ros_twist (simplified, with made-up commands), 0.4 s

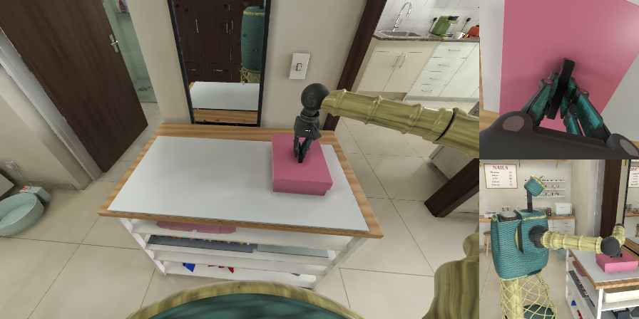R 696 -326 117, 1 0 -100, 22 98 0, 15. Base. Head -7 43. Camera 130 -10 620, 73 -9 -68, -12 -99 0

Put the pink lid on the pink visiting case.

twist: {linear: {x: 0.000, y: 0.001, z: -0.009}, angular: {x: 0.00, y: 0.00, z: 0.00}}
gripper: {position: 0.009}
cmd_vel: {linear: {x: 0.000, y: 0.000}, angular: {z: 0.000}}
head: {pan: 0.00, tilt: 0.00}
